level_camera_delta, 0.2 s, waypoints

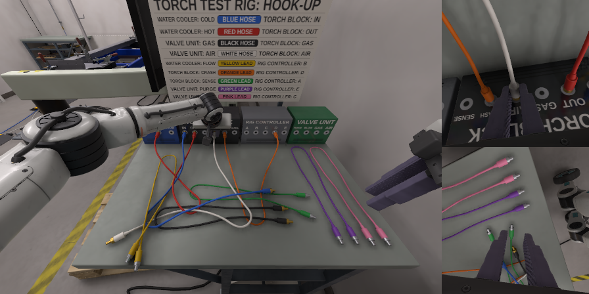R 334 308 193, -17 98 10, -51 0 -86, 27. L -28 413 569, 1 80 60, -100 0 2, 14. Base. Head -2 41. Camera 489, 0 65 76, 100 0 0

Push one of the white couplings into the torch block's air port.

R500500500 L500501499499500500513 B500500500
